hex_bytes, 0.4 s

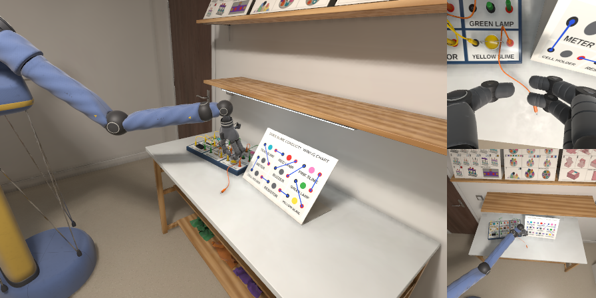R 52 553 1095, 16 98 10, 66 -3 -75, 20, tips 0 -22 158, 15 21 160, -15 20 160. Base. Camera 691, 1 42 91, 100 -1 0

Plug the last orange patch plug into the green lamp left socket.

479AD08008626A45C0DD3800800800800800800800800800801800803
